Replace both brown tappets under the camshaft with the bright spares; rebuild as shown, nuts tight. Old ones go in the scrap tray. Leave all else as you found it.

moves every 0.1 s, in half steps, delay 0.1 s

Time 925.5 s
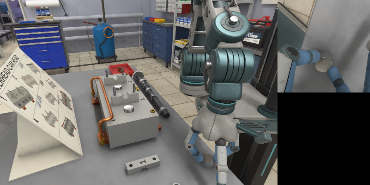C528 R545596335500600500400500510025t500479657i608500651m500522657r391500649e552492396

R498432500i503500498r503500502
R498408500i503500498r503500502
R489398511i498500501r505500503
R468404530i498500501
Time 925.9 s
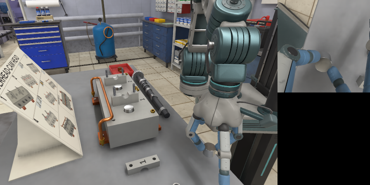C528 R545583335500600499400500510025t500479657i607500651m500522657r396500652e553490402

R445418551r504500503
R428436566i498500501r504500502
R420446573
R416450575i497500501
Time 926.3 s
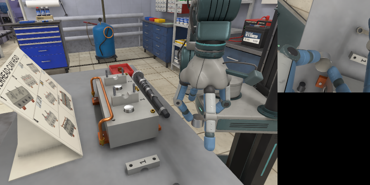C528 R535566345500600499400500510025t500479657i605500653m500522657r401500655e553489414

R414456577502498500500
R415464579i497500501
R413470579i495500502
R411476579e486500529
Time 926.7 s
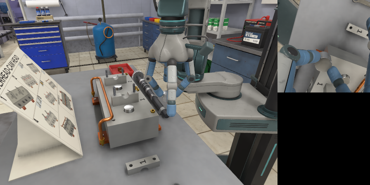C528 R517556361500600499400501508025t500479657i602500654m500522657r403500656e552489424

R411484581e481502525
R411492581
R414496577
R424498569
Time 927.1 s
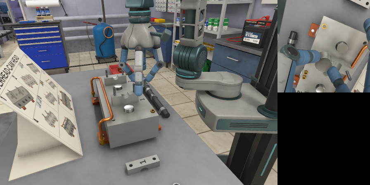C528 R498553378501600500400501508025t500479657i598500655m500522657r403500656e548489429

R435506558500498502500
R449520545
R468542530
R485566513
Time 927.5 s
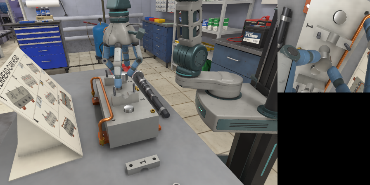C528 R484554391501600500400501507025t500479657i598500655m500522657r403500656e543490431

R496572502
R500560500
R502536500
R502514500
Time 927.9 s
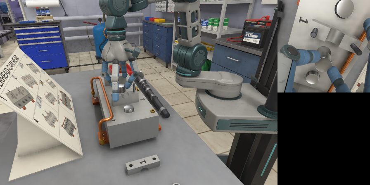C528 R482568392500600500400500507025t500479657i598500655m500522657r403500656e541491431

hold
hold
R500500500
R500502500
R500504500
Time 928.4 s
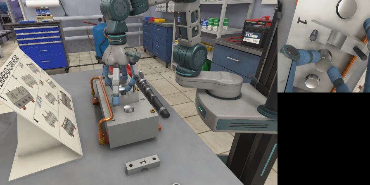C528 R482570392500600500400500508025t500479657i598500655m500522657r403500656e541491431

R500506500
R500508500
R500510500
R500510500
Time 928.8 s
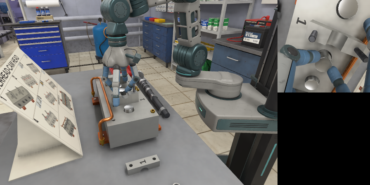C528 R482571392500600500400500508025t500479657i598500655m500522657r403500656e541491431

R500510500
R500510500
R500510500
R500508500
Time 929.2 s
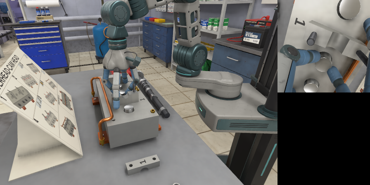C528 R482574392500600500400500508025t500479657i598500655m500522657r403500656e541491431

hold
hold
R500502502t500509496m500483492
Rt500503499m500494498
R500500500t500499500m500501500
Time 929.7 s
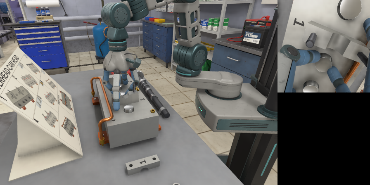C528 R482575392500600500400500507025t500478657i598500655m500522657r403500656e540491430

Rt500497500m500503500
Rt500495500m500505500
Rt500493500i512500494m500507500r487500493
Rt500493500i518500490m500508500r485500492
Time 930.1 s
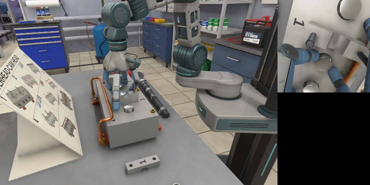C528 R482575392500600500400500508031t500475657i598500655m500525657r403500656e540491430

Rt500494500i515500491m500507500r481500489
Rt500496500i514500490m500505500r483500488
R500500504t500498500i512500490m500501500r481500486
R500496506500502500500t500506498i506500495m500490497r486500490
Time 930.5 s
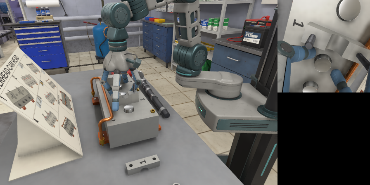C528 R482575392500600499400500507045t500468657i615500646m500532657r392500651e540491430

R500482506502510500500t500512496i496500503m500481493r493500495
R500464508502516500500t500514495m500478491r498500498
R498442506502514500500i493500505m500485494r501500500
R498426502500510500500t500491504i507500494m500513506r485500488
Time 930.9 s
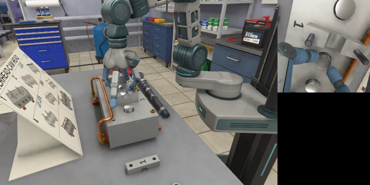C528 R482571392500600500401500514020t500478653i617500644m500517652r390500649e541491431

R500428498r486500489
R500442500i508500494
R500466500
Ri501500499
